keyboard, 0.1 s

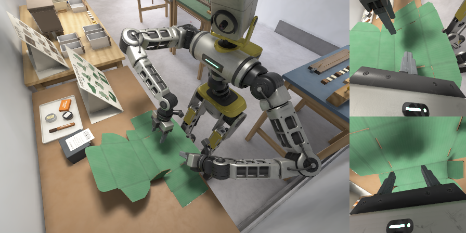R -61 706 440, -24 96 -16, 56 0 -83, 69. L 56 709 341, -60 58 55, 77 59 22, 0. Base. Camera 806, 2 79 62, 100 -3 0

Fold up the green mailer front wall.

R> a5 f11 w2 i2 l3 L> d13 f12 w18 i2 q3
